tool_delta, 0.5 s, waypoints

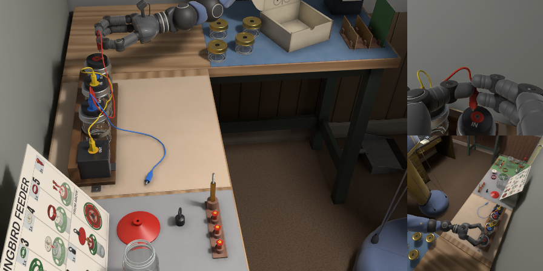R -291 744 1252, -92 6 -38, -38 -1 93, 0, tips 0 -13 159, 15 4 160, -15 14 160. Camera 953, 1 66 75, 100 -1 0

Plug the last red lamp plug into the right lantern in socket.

R489510509498504502500t500507496i500497498m500495498
